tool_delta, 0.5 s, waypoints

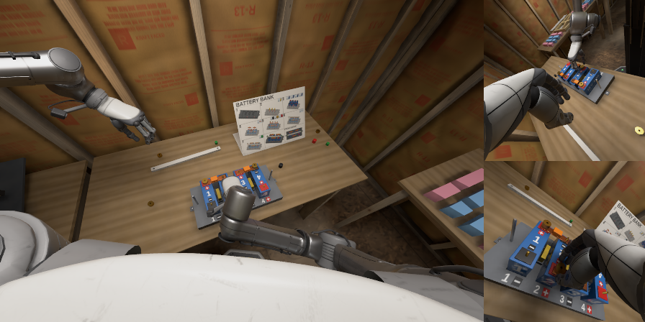R -49 630 260, 0 100 0, -25 0 97, 29, tips 15 28 134, 26 73 135, 7 74 135, -11 44 70. L -356 429 393, 1 100 0, -100 1 7, 28, tips 15 -29 134, 26 -73 136, 7 -72 135, -11 -43 71. Base. Head 5 55. Camera 762, 0 82 57, 100 0 0

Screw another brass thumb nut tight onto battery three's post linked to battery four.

R305494459500500464499t500500500i500500501m500500500r500500501 L500500500t500500500i500500500m500499500r500500500 B500500500 E501500
